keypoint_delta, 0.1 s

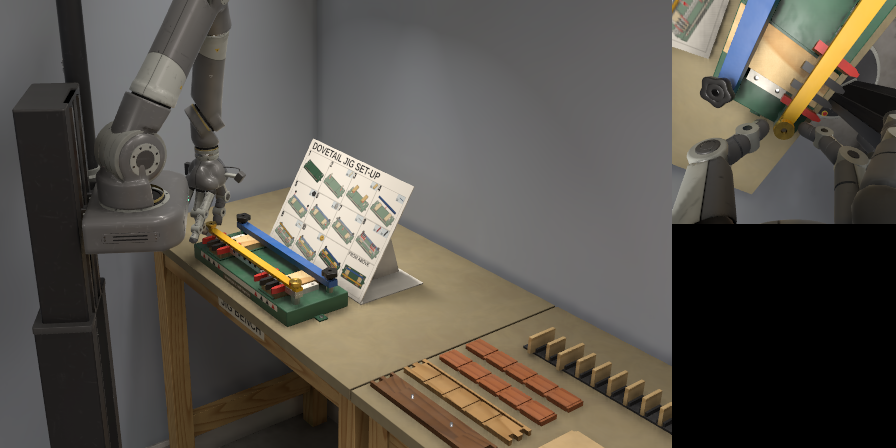R -314 954 2168, 0 100 0, -42 0 -91, 39, tips 0 -32 175, 30 124 157, 0 30 178, -30 124 157. Base. Camera 1053, 0 40 91, 100 0 0

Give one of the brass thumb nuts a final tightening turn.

R500500500498500496501500504t500502500i500500500m500498500r500500500 B500500500
